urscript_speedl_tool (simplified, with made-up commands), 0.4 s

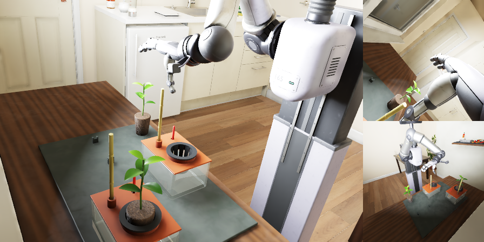R -40 249 719, -32 89 34, -60 -47 65, 81, tips 13 -31 89, 18 110 90, 3 111 91, -10 111 88. Base. Camera 551, 5 46 88, 100 -10 0

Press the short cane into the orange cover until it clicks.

speedl(in_tool([0.002, -0.074, 0.138, -0.02, -0.01, 0.00]), a=5)
rq_move(0)
set_thumb([0.000, 0.000, 0.000])
set_index([0.000, 0.000, 0.000])
set_middle([0.000, 0.000, 0.000])
set_ring([0.000, 0.000, 0.000])
set_base([0.000, 0.000, 0.000])
